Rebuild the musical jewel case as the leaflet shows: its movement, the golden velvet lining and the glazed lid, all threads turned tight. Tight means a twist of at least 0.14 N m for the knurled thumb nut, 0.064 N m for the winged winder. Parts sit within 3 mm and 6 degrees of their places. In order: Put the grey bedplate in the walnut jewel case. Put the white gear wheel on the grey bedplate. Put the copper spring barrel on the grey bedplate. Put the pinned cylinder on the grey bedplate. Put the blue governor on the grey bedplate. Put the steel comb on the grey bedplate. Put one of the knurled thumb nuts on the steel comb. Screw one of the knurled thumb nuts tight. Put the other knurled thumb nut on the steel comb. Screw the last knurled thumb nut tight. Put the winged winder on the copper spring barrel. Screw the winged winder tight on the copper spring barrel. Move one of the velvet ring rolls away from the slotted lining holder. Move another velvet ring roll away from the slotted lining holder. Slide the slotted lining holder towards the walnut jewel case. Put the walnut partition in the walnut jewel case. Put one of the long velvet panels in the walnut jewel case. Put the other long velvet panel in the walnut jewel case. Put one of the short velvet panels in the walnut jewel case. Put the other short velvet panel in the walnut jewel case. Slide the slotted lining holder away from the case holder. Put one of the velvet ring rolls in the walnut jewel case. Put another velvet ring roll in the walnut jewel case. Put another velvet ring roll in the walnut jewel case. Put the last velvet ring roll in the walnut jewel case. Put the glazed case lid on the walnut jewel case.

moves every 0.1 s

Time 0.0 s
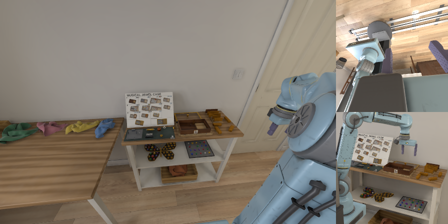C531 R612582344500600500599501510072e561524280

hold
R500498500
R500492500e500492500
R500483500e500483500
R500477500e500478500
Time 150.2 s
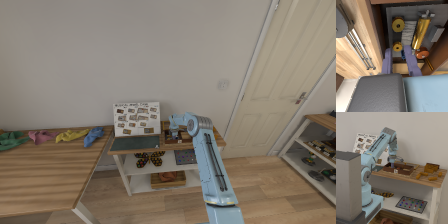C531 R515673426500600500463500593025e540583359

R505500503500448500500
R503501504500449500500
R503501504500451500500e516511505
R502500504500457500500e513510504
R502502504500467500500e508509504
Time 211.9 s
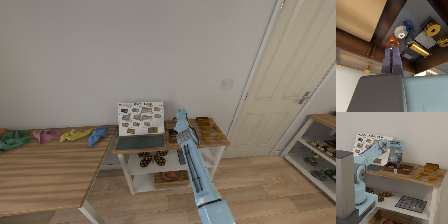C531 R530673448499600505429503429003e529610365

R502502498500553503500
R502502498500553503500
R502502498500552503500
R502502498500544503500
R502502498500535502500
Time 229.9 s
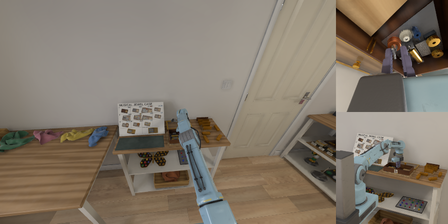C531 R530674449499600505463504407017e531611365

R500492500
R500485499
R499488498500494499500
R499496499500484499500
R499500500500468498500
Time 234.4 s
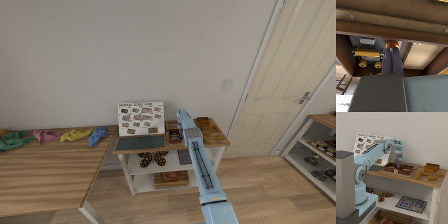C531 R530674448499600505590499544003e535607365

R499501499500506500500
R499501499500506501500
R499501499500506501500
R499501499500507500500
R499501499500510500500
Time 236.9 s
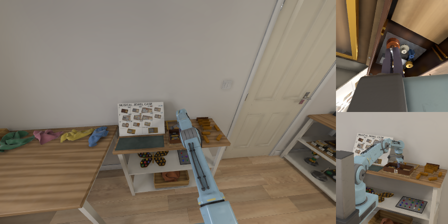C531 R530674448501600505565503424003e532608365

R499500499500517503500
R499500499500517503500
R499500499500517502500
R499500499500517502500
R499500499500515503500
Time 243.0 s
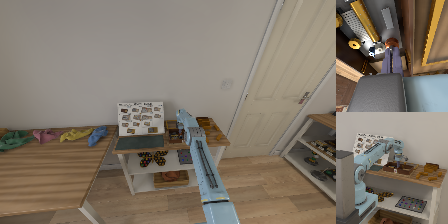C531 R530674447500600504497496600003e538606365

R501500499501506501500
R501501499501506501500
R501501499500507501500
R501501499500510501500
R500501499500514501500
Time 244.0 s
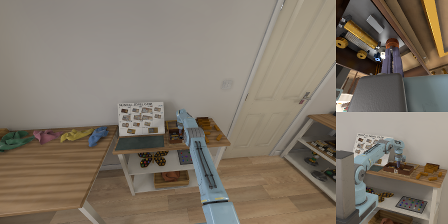C531 R530673447500600504539496592003e537606365

R500501498500516501500
R500501498500513501500
R501501498500509501500
R501501498500506501500
R500501498500506500500
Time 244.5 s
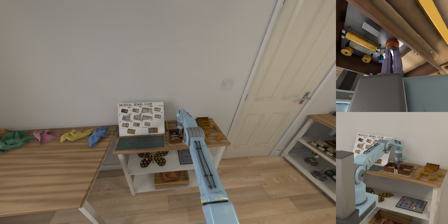C531 R529673448499600505556496583003e536605365

R500501498500506500500
R500501498500506501500
R500502498500507501500
R500500500500499500500
hold
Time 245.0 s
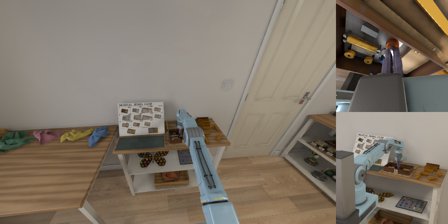C531 R529673448499600505562497579003e536606365

hold
R500499499
hold
R500500500500500500500
hold
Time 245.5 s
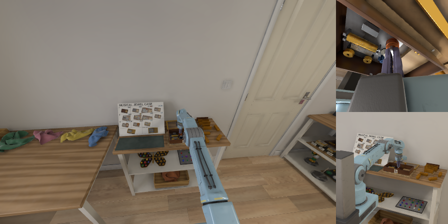C531 R529673448499600504560497580003e536607365

hold
hold
R500499500501500500511
hold
hold
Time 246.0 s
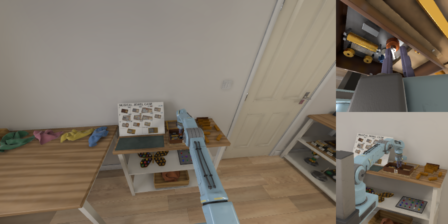C531 R529673448499600505560497580017e536607365

hold
R500500500
R499500498
R498500497
hold
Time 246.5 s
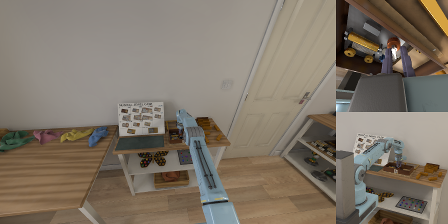C531 R529673447499600505560497580017e536604365

R499500499
hold
R500499500
hold
hold
R501490500500502500500
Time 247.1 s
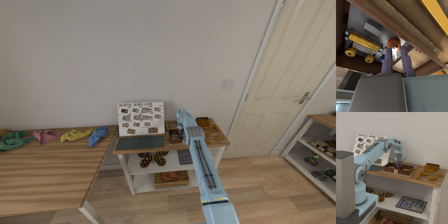C531 R529673447499600505560497580017e536604365

R502482499500505500500
R505481497500512500500
R508489495499519501500
R511495493499527501500
R514498491499533501518
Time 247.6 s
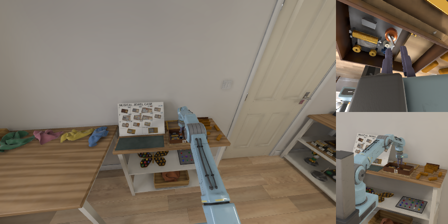C531 R532666445500600504580498559017e537596363

R515499491499536501500
R516499491499537501500
R516499491499537501500
R516499491498537501500
R516500492498536501500
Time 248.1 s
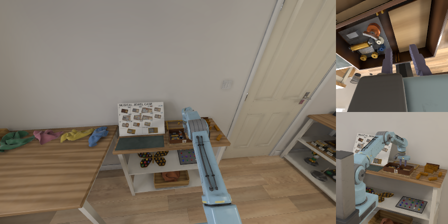C531 R540666441500600503600500502035e538589361

R516500492499536501500
R516499492499534500500
R514499492499530500500
R510501494499522500500
R507500496500515500500
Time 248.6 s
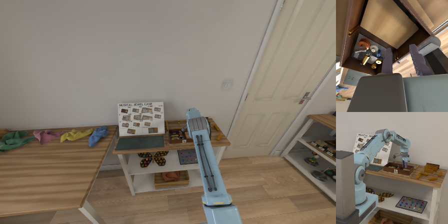C531 R549666436501600500581500441035e538586360

R504500499500507500500
R501500500500502500500
R500500500
hold
hold
B500494500
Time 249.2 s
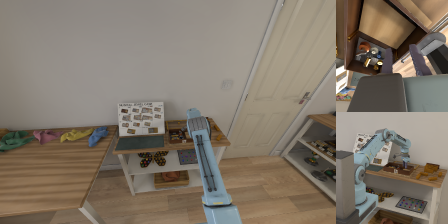C531 R549665436501600501577500436035e538585360

B499482500
R502500500 B499469500
B500458500
B500449499
B500443499
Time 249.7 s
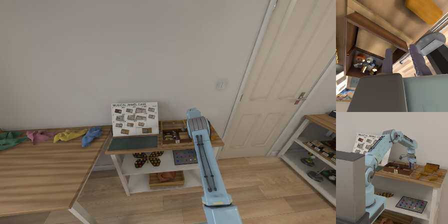C531 R550665436501600501577500436035e538585360

B500439500
B500437500
B500440499
B500444499
B500452500
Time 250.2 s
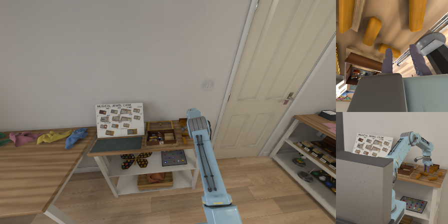C531 R549666436501600501577500436035e538585360

B499460500
B499471500
B501483500
hold
hold
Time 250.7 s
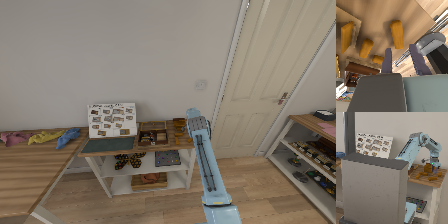C531 R549666436501600500577500436035e538585359

hold
hold
hold
hold
hold
R500510500
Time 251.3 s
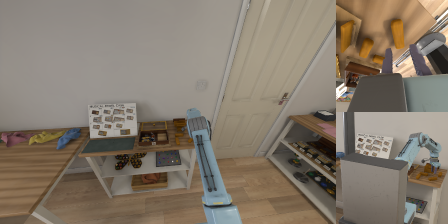C531 R550665436501600501577500436035e538585360

R500519500
R501521500499500501500
R501516500
R500509500
hold
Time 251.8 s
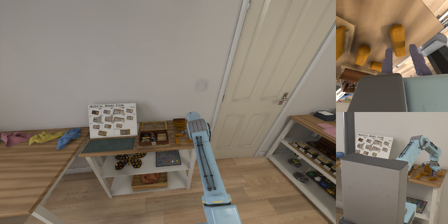C531 R550674436500600500577500436035e539590361

hold
hold
hold
R499507499
R498515499
R498517499
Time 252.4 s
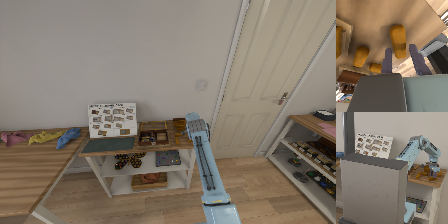C531 R549677435500600500577500436035e538592362

R500513499
R502508499
R502503499
R501500499
hold
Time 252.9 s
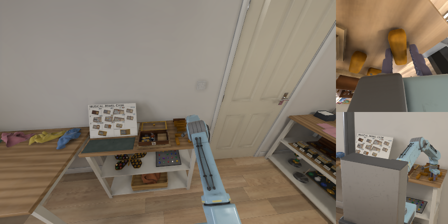C531 R550681435500600500577500436035e539593362

hold
R500500500500500500483
hold
hold
hold
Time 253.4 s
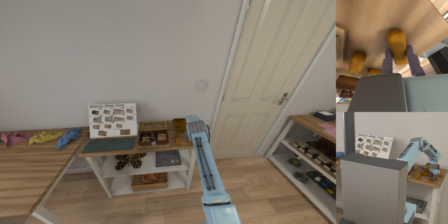C531 R550681435500600500577500436028e539593362

hold
hold
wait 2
R502493499500503500500
R503488498500507500500
R506489495500514500500
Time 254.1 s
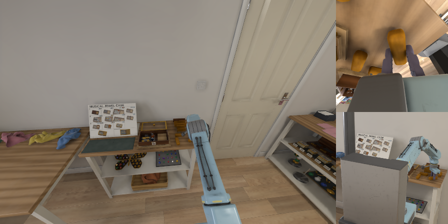C531 R550679435500600500575500433027e539591362

R509495493500520500500
R513498490500526500500
R515500489500531500500
R515501489500531500500
R513501490500528500500
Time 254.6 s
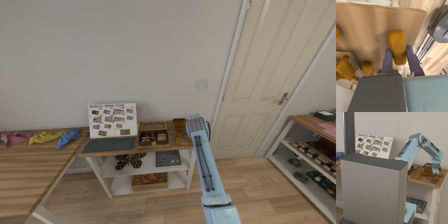C531 R557677429500600500532500405027e537587360

R510501492500520500500
R506500495500513500500
R503500498500507500500
hold
hold
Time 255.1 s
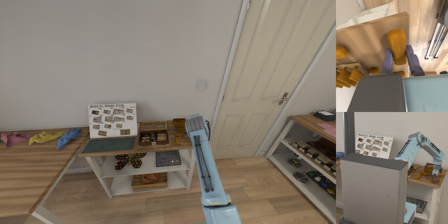C531 R560677427500600500510500401027e537585360

R500500500
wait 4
R500501500
R500502500
R499503500
R500504500
R500504500
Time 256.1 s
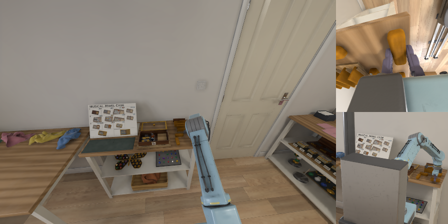C531 R560678427500600500511500401027e537586360

R500504500
R500504500
R500504500
R500503500
R500503500
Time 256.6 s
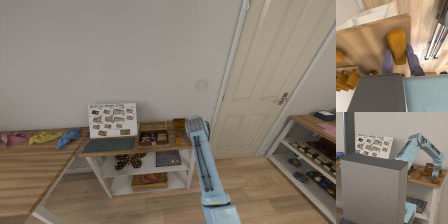C531 R560680427500600500511500401027e537587360

R500504500
R500500500
hold
hold
hold
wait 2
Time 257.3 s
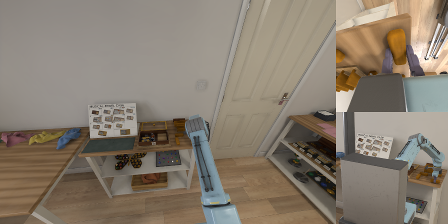C531 R560681427500600500511500401027e537587360

R500500500500500500510
R499500500499500500505
hold
R500500501500500500500
hold
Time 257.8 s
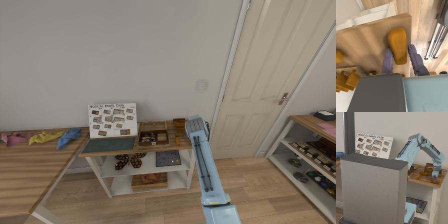C531 R560681427500600500511500401032e537588360

hold
R499500501
hold
hold
R500499500500500500504
R500490501
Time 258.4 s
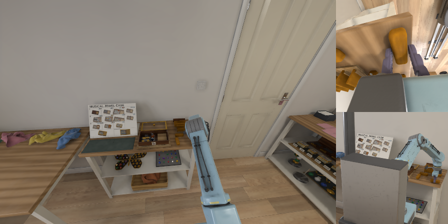C531 R560680428500600500511500401035e537588360

R498479502
R490476506502500500500
R481479512503501500500
R472487519504501500500
R465495524505501501500
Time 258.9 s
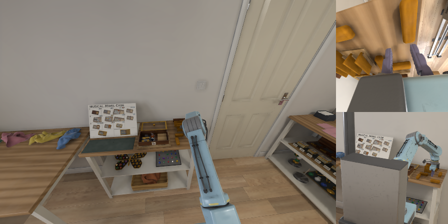C531 R552670433500600504510504401036e533585359

R461501527506501501500
R461503527506502501500
R462503525506502500500
R465503523506501500500
R472502518505501501500
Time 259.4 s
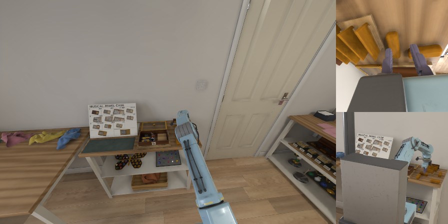C531 R530672447499599515507515401036e525596361

R483501512503501501500
R492500507
hold
R500500500
hold
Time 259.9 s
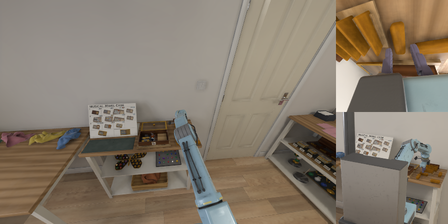C531 R527672450499599517506517402036e524600362

hold
hold
hold
R500508503501499500500
R501517505
R501521505
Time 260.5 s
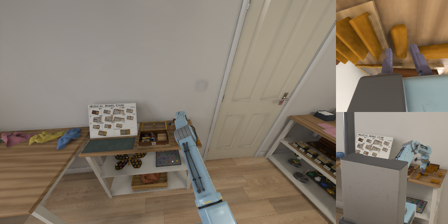C531 R527677451499598518507518402036e524602363

R500517503
R500509500
R500504498
hold
hold
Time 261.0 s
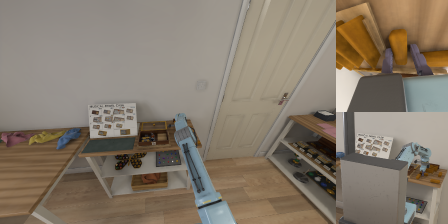C531 R527680451499598518507518402036e525606363

hold
R500500499500500500483
hold
hold
hold
hold
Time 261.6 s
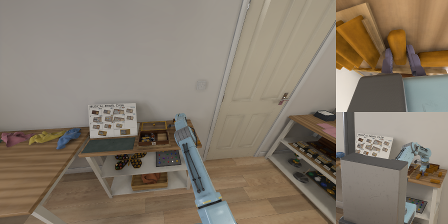C531 R527680451499598518507518402028e524605363

hold
hold
hold
R500487500
R502475497
R506471487
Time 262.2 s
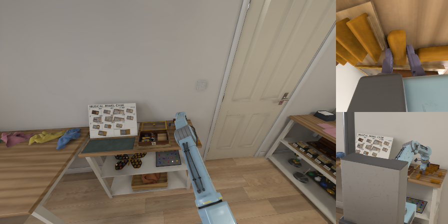C531 R527675450499598518507518402028e524601362

R510478477499499500500
R513487468499498500500
R517497462
R517505460500499499500
R516512462499498499500
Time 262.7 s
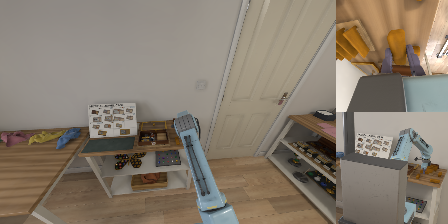C531 R535670433498598518509518402028e523578354

R512517471
R507518485
R502514495500500500500
hold
hold
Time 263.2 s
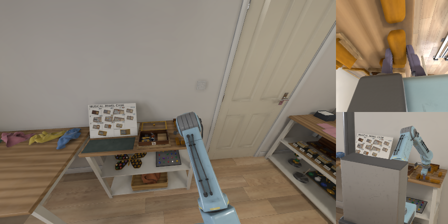C531 R538677425499598517511517402028e524576353

hold
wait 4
R500501500
hold
R500502500
R500503500
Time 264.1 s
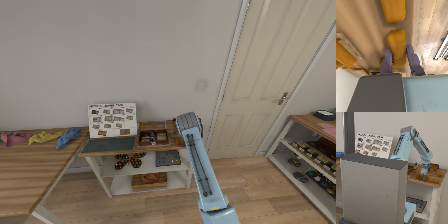C531 R538677425499598517511517402028e525576353

R500504500
R500504500
R500504500
R500504500
R500504500
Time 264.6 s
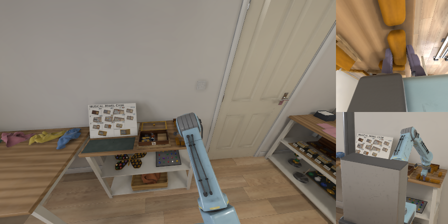C531 R538679425498598517511517402028e525577354

R500504500
R500504500
R500503500
R500500500
hold
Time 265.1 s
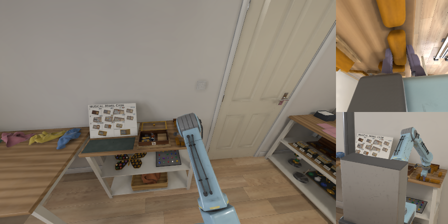C531 R538680425498598517511518402028e525578354

hold
hold
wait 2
R500500500500500500510
R500500500500500500506
hold
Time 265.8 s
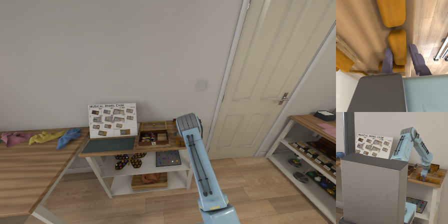C531 R538680425498598517511517402034e525578354

hold
hold
R500500501
hold
R500500501
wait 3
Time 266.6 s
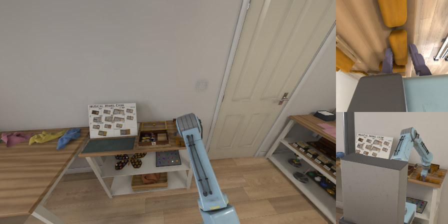C531 R538680426498598517511517402034e525578354

R500486500
R499472503
R498467514501500501500
R497472528503501501500
R496483540504502500500
